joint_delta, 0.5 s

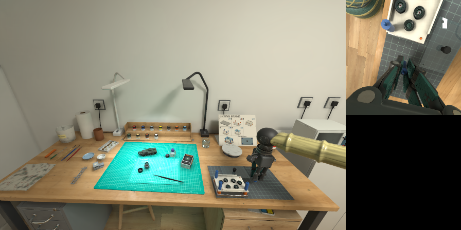R joints 141 80 35 114 -85 -84 -50, 591 -535 86, -2 0 -100, 98 -19 -2, 11. Torso joints 521. Base. Camera 142 -23 647, 91 -15 -38, -16 -99 -1

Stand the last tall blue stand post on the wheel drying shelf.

R466395512498560567558489 B500500500
